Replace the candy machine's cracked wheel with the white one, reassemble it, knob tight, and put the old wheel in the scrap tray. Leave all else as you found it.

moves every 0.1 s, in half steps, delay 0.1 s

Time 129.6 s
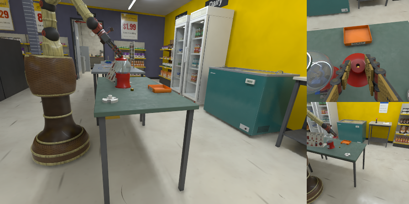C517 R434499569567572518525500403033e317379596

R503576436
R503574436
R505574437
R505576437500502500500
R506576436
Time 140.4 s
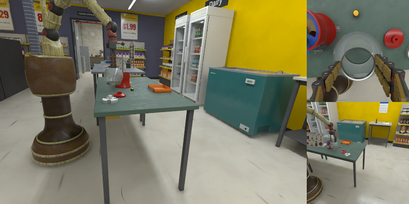C517 R420522567500600500527500404078e342388595

R497550500
R496530502498500499522
R496510502
hold
hold
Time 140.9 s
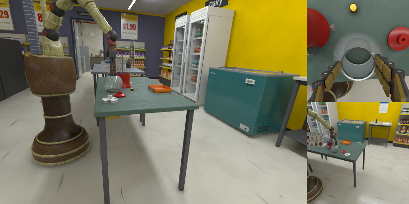C517 R420535566500600500526500403078e347395592

R499500502
hold
hold
hold
hold
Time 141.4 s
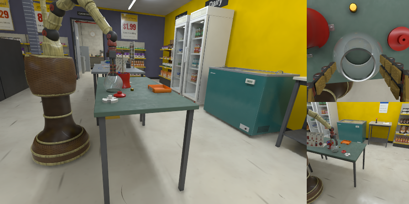C517 R420536566500600500526500403100e347396592

hold
R497466503
R495440506500500497460
R491436522502500489460
R484456542507498480460
R480470559509498471500
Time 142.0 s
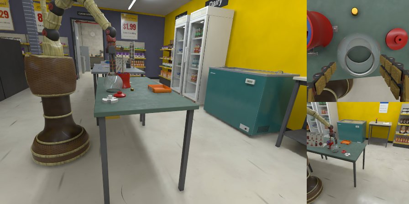C517 R420527568504600500526499403100e342389595

R479478569509498465500
R478482571510498464460
R476484570512498465460
R476484564511498467464
R477486560511498467500
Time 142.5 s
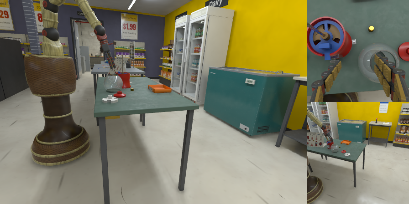C517 R414521586534594509528500404074e325379602

R480486559512498468500
R484488561511498470500
R492492560511496470500
R507500559509496471500e462546519
R525508551507498477500
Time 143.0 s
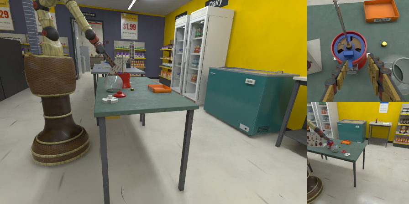C517 R410519603559579519530500405047e303387610

R542520540504498490500
R540518524
R520506510
R503496503
hold
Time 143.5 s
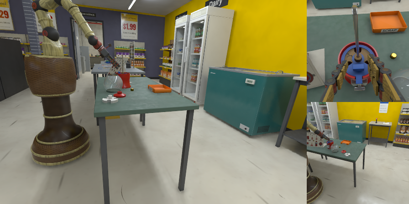C517 R419523612565573522532500405047e305395612

hold
R506514502
R512532505
R512540505e532530497
R510532504e532522494
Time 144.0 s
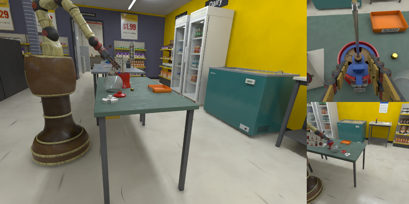C517 R419526612566572522532500405047e308398612

R504526501e525516496
R502516501
hold
hold
R497496500
